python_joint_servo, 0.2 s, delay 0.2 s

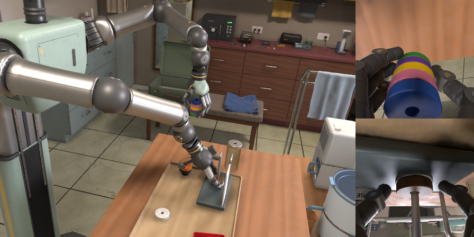R joints 86 -10 -120 62 -41 -21 54, 673 146 44, 56 20 -81, -34 94 0, 62, tips 0 -41 145, 23 103 129, 0 39 146, -23 103 129. L joints 120 56 -125 105 -77 13 127, 508 358 196, 0 0 -100, -99 15 0, 41, tips 0 28 145, 23 -23 146, 0 -30 147, -23 -21 145. Torso joints 816. Base. Camera 830 -825 760, -29 85 -44, 94 35 6
right.servo_j([1.501, -0.167, -2.099, 1.089, -0.711, -0.360, 0.936])
right.gripper.move(0.062)
right.move_thumb(0.000, -0.041, 0.145)
right.move_index(0.023, 0.103, 0.129)
right.move_middle(0.000, 0.039, 0.146)
right.move_ring(-0.023, 0.103, 0.129)
left.servo_j([2.090, 0.972, -2.174, 1.838, -1.338, 0.221, 2.222])
left.gripper.move(0.041)
left.move_thumb(0.000, 0.028, 0.145)
left.move_index(0.023, -0.023, 0.146)
left.move_middle(0.000, -0.030, 0.147)
left.move_ring(-0.023, -0.021, 0.145)
torso.move(0.816)
base.move(0.000, 0.000, 0.000)

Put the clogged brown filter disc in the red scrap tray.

right.servo_j([1.500, -0.167, -2.099, 1.092, -0.712, -0.364, 0.939])
right.gripper.move(0.049)
right.move_thumb(0.000, -0.034, 0.145)
right.move_middle(0.000, 0.032, 0.146)
left.gripper.move(0.026)
left.move_thumb(0.000, 0.019, 0.142)
left.move_index(0.023, -0.021, 0.145)
left.move_middle(0.000, -0.018, 0.144)
left.move_ring(-0.023, -0.022, 0.145)
